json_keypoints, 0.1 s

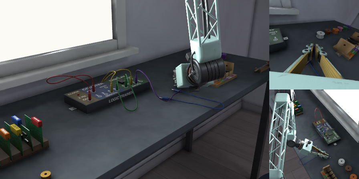R 338 -531 25, -55 -70 -47, -79 62 0, 9. Camera 1311 154 466, -66 -65 -37, -70 71 -1
{"arm": {"points": [403.8, -447.2, 80.8, 349.9, -539.8, 24.7, 326.8, -521.7, 24.7]}}

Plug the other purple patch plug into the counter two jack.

{"arm": {"points": [403.7, -447.1, 80.8, 346.5, -536.8, 24.5, 330.7, -524.5, 24.4]}}
